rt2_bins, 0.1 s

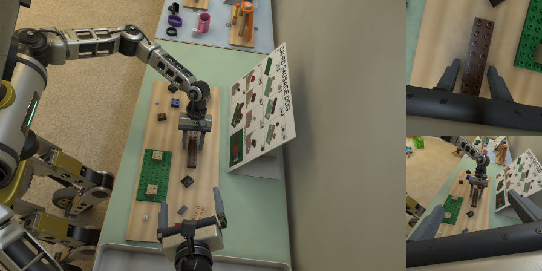R 492 -205 314, -2 94 -33, 92 14 36, 110. L 523 121 26, -2 -44 -90, -100 5 0, 47. Base. Camera 445 -465 947, 10 56 -82, 99 -3 11

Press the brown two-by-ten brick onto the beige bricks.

0 128 128 128 128 128 128 0 128 128 128 128 128 128 145 128 128 128
